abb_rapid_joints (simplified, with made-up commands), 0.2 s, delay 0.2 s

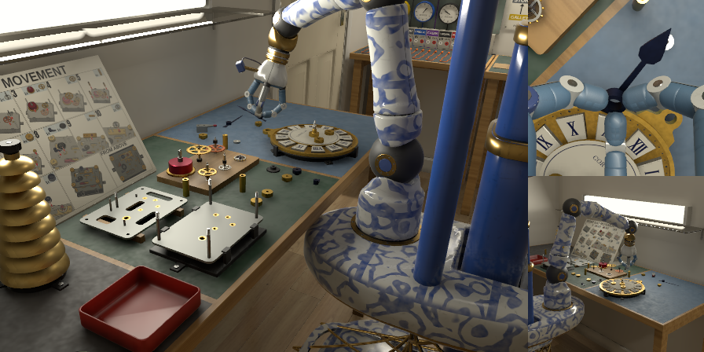R joints 10 8 -18 106 21 64 36, 456 -121 873, 19 21 -96, 31 -94 -15, 14, tips 0 -16 132, 13 7 132, -13 7 132. Torso joints 320. Base. Camera -139 982 1269, 42 -81 -41, -88 -47 2
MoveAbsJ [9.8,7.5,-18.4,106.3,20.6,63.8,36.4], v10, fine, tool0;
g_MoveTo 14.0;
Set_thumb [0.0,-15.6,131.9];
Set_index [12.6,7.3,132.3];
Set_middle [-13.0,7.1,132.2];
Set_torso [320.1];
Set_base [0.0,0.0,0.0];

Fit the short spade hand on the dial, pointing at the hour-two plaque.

MoveAbsJ [10.9,3.9,-23.4,108.6,13.6,69.0,65.2], v200, fine, tool0;
g_MoveTo 0.4;
Set_thumb [0.0,-9.5,127.9];
Set_index [5.7,1.5,126.4];
Set_middle [-6.0,2.2,126.9];
Set_base [0.1,0.0,0.0];
